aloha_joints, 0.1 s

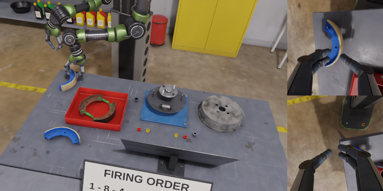R joints 9 -33 127 -38 -82 -108, 265 -318 993, 0 0 -100, -17 98 0, 15, tips 0 -16 146, 12 16 146, -12 15 147. L joints -50 9 82 -9 -109 -27, 363 -128 931, 8 -33 -94, -22 91 -34, 24, tips 0 21 146, 12 -20 147, -12 -20 146. Torso joints 820. Base. Camera 1256 656 1821, -69 -26 -67, -41 91 7
[-0.880, 0.156, 1.431, -0.159, -1.897, -0.475, 0.19, 0.000, 0.021, 0.146, 0.012, -0.020, 0.147, -0.012, -0.020, 0.146, 0.155, -0.571, 2.224, -0.660, -1.424, -1.877, 0.12, 0.000, -0.016, 0.146, 0.012, 0.016, 0.146, -0.012, 0.015, 0.147, 0.820, 0.000, 0.000, 0.000]

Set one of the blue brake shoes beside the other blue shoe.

[-0.884, 0.158, 1.345, -0.154, -1.813, -0.457, 0.19, 0.000, 0.021, 0.146, 0.012, -0.020, 0.147, -0.012, -0.020, 0.146, 0.156, -0.571, 2.224, -0.660, -1.424, -1.877, 0.11, 0.000, -0.016, 0.145, 0.012, 0.015, 0.146, -0.012, 0.015, 0.147, 0.820, 0.000, 0.000, 0.000]
